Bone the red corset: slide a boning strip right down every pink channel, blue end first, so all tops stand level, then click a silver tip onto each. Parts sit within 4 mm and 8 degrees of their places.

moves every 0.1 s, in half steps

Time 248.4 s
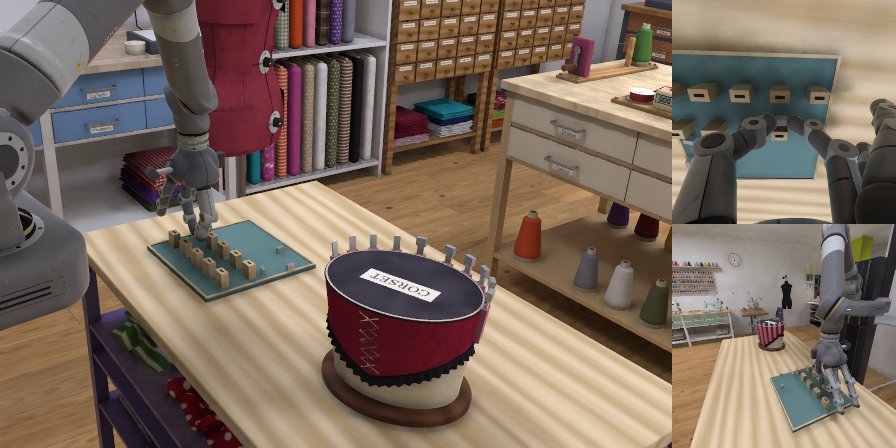C525 R436668604500600502442498581011t500479676i530606670m500513678r470606670e433530534

R559472540501500501500i500492505r500494504
R580508554i500492504r500493504
R577530551i500495502r500493504
R553540536501500501500i500497501r500493504
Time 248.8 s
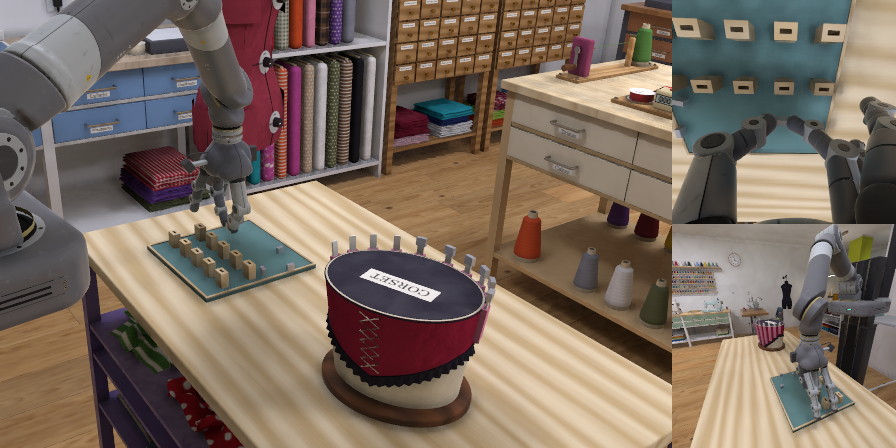C525 R452670615498600501442498581011t500479676i530598675m500513678r470599674e440538536

R523544516i500497501
R506538503
R500526500
R499514499
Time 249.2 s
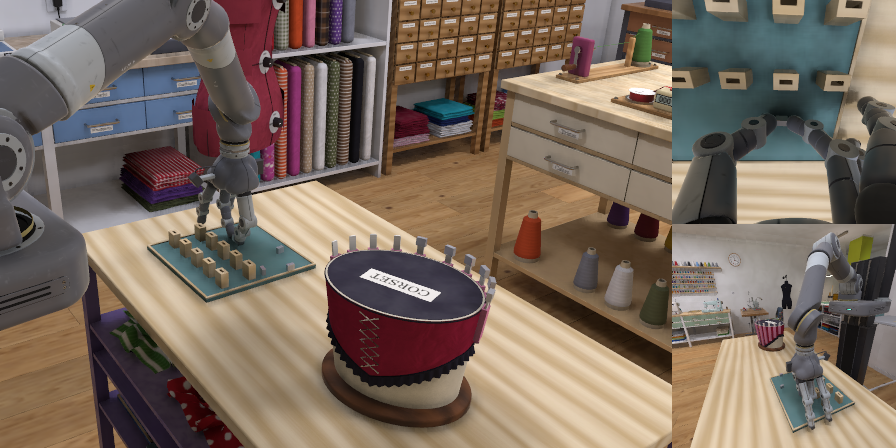C525 R454677616498600502442497581011t500479676i530595676m500513678r470595676e442546538

hold
hold
Rt500504499m500494498
Rt500499500m500499500
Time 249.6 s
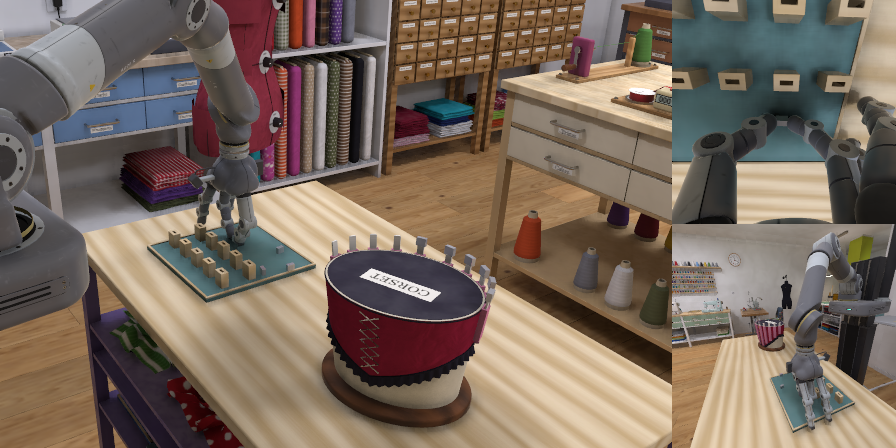C525 R454677615498600502442497581012t500479676i530595676m500514678r470595676e442546538

Rt500498500m500501500
Rt500497500m500502499
Rt500495500m500503499
Rt500494500i500508496m500508499r500508496
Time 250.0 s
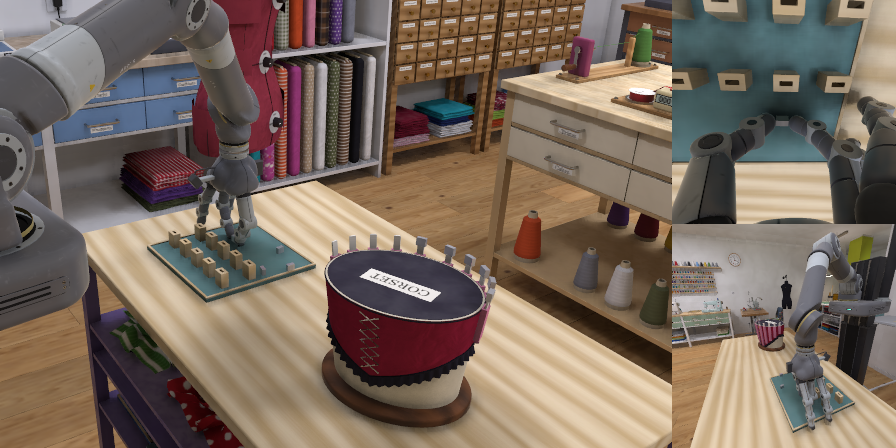C525 R454678615498600502442497581017t500476675i530595676m500517678r470595676e442546538

Rt500493500i500516491m500507500r500517491
Ri500517490r500522486
R501494501t500495500i500516490m500501500r500519487
R501482501t500496501i500512492r500512491
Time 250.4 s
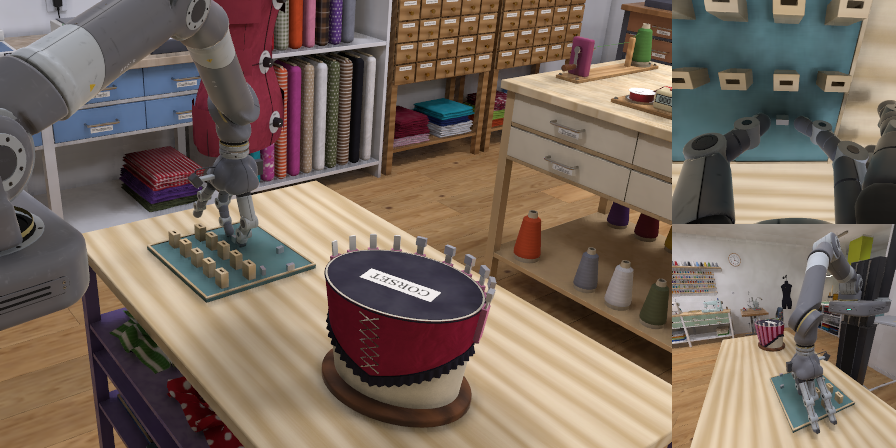C525 R454677616498600502442497581029t500470675i530616664m500523678r470619662e442546538

R500474500500506500500t500501500i500510492r500507494
R499474499500514500500t500505500i500507494r500503497
R500478500500522500500r500502498
R500484500500530500500r500505496
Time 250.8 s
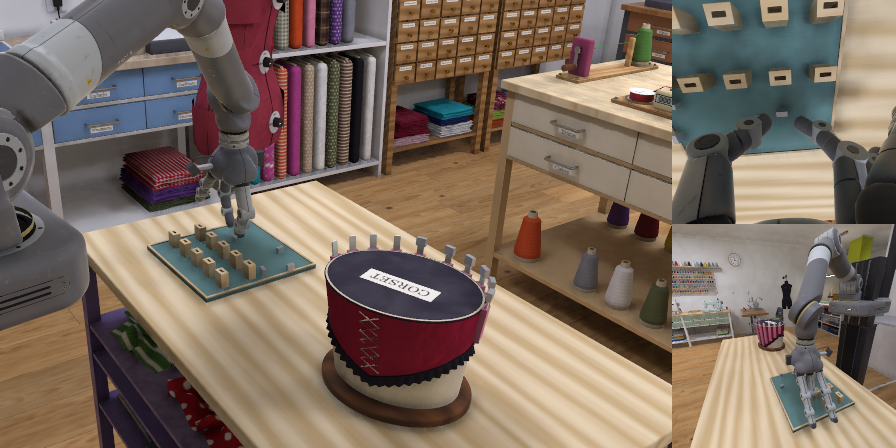C525 R454671616499600503453497588026t500474676i530624657m500523678r470621660e440542537

R500488500500534500500
R500488500500536500500r500503497
R501488499499536499500
R500488500497534500500
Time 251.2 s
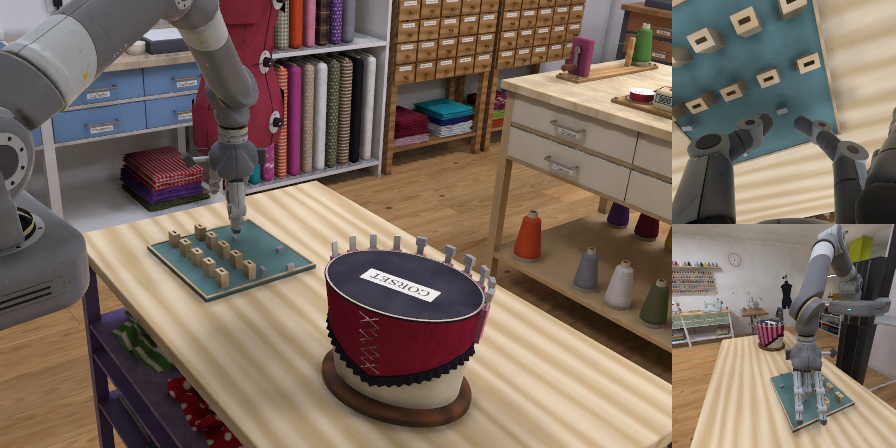C525 R454669615500600502479498598025t500475676i530624657m500523678r470625657e437539538

R500488500499534501500
R500488500500534500500
R501488499500534500500
R500488500500534500500
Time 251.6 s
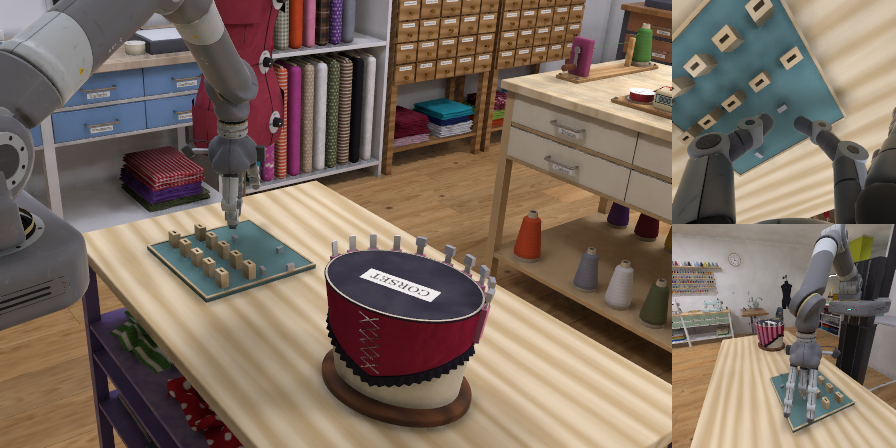C525 R454666616500600502506498600025t500475676i530624657m500523678r470625657e435537538

R501490499500536500500
R500494497500536500500
R501496499500534500500
R501498499499534501500
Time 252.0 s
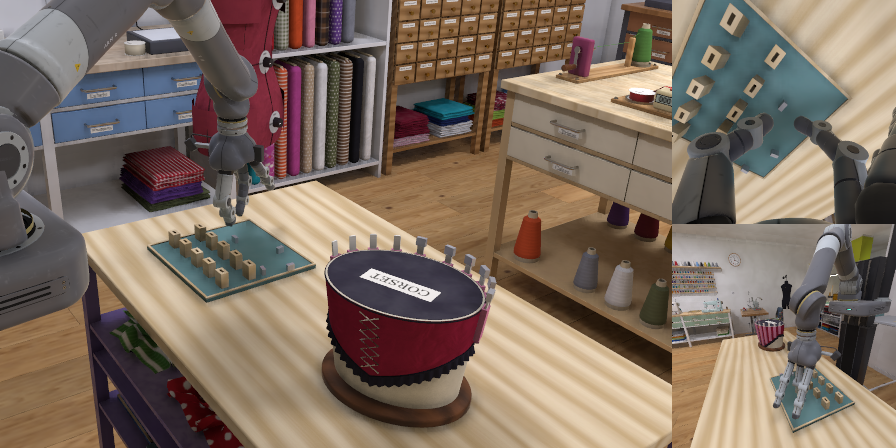C525 R454665615500600502533498595025t500475676i530624657m500523678r470625657e432536538

R501500499499534501500
R500502500500534500500
R499504501499534499500
R500506500499534499500
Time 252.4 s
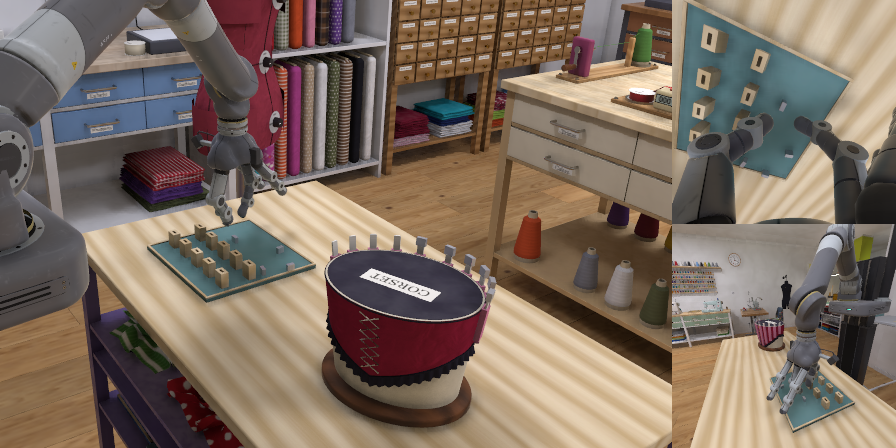C525 R454666615501600501557499582025t500475676i530624657m500523678r470625657e429536540

R500510500500530500500
R501512499500522500500
R501510499500512500500
hold
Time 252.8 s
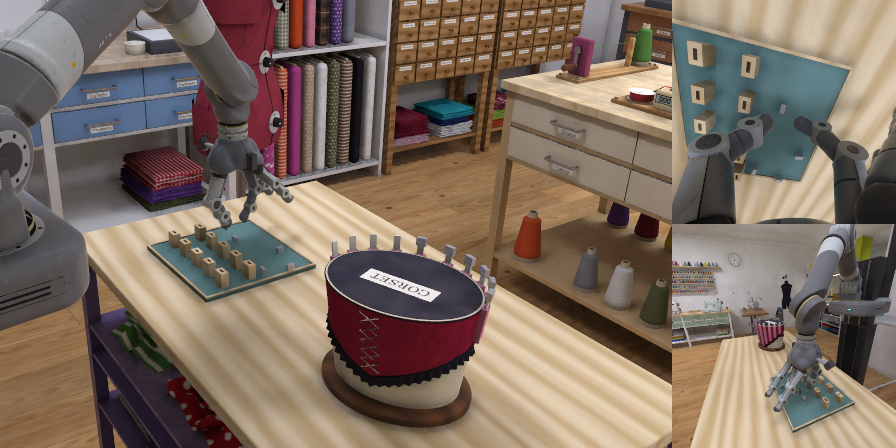C525 R454668615501600501568499573025t500475676i530624657m500523678r470625657e428538541

hold
hold
R499508499500498500500m500499500
R497516500500496500500t500503499i500497502m500494498r500497503
R499528501t500500501i500501500m500499500r500500501
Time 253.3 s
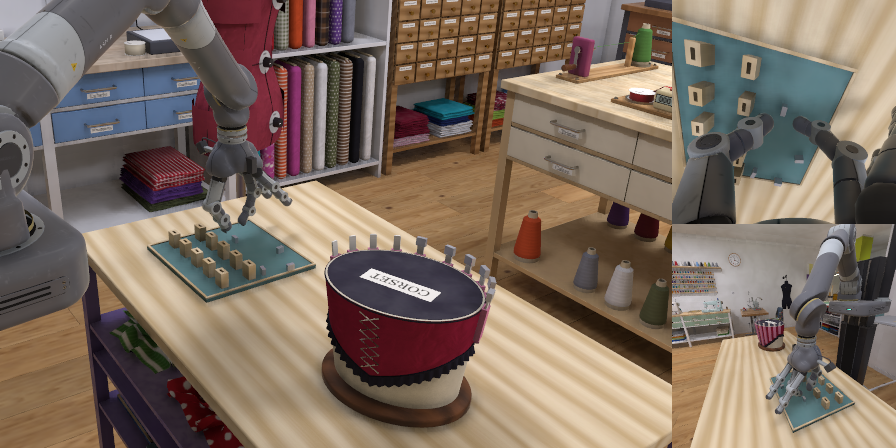C525 R454670615501600501566499575021t500476675i530623658m500520677r470624658e428539542

R500534500t500503499i500499501m500496499r500498502
R499534499t500502500i500502499m500500501r500501499
R500524500i500500501m500498500r500501499
R500518500t500501501i500501499m500501501
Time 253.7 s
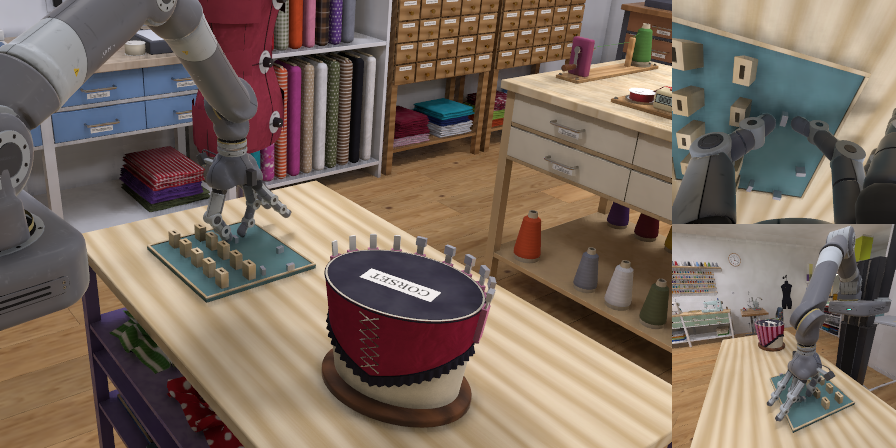C525 R454677615501600500566499575018t500477675i530625657m500519677r470623658e429543543

R501514499t500501500i500499500m500498500r500501499
Rt500504499i500498502m500493498r500498501
R500504500t500499500i500503497m500501500r500502498
Rt500498501m500503501r500504496
